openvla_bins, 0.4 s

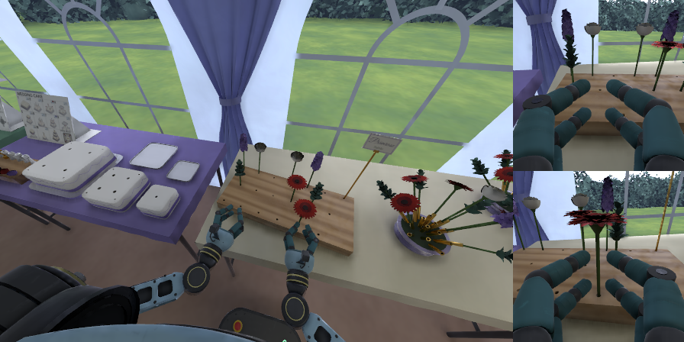R 151 199 579, 25 -69 68, 97 20 -14, 16, tips 19 -16 131, 19 16 131, -19 16 131, -19 -16 131. L -77 147 601, 37 -61 70, 93 27 -25, 16, tips 19 16 131, 19 -16 132, -19 -16 132, -19 16 131. Base. Camera 682, 0 -69 -72

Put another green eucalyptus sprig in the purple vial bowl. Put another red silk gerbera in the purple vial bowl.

128 128 128 128 128 128 39 128 128 128 128 128 128 128 128 128 128 128 128 122 97 191 135 129 128 38 128 128 128 128 128 128 128 128 128 128 128 128 128 128 128
